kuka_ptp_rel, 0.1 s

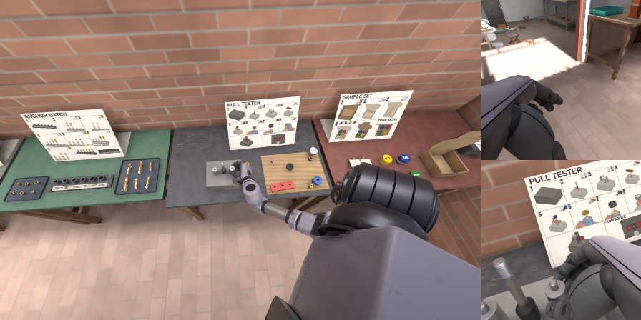R joints -16 3 77 -72 -34 157, 420 -354 896, 73 6 -68, 10 -99 2, 22, tips 16 29 124, 22 67 126, 5 66 125, -12 59 122, -31 61 109. L joints -39 9 134 144 87 -52, 231 326 981, 50 12 -86, 35 -93 7, 96, tips 15 12 123, 26 -105 124, 5 -106 125, -16 -106 122, -40 -102 103. Torso joints 655. Base. Head -59 63. Camera 192 -54 1748, 23 -39 -89, -86 -51 0

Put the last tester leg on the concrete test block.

R: GRIP(23.0)
R: SET_index({index_x 0.1, index_y 1.0, index_z 0.1})
R: SET_middle({middle_x 0.0, middle_y 1.0, middle_z 0.2})
R: SET_ring({ring_x 0.0, ring_y 1.0, ring_z 0.0})
R: SET_little({little_x 0.0, little_y 1.0, little_z 0.0})
L: PTP_REL {A1 -0.02, A2 -0.05, A3 0.00, A4 -0.03, A5 -0.03, A6 -0.02}
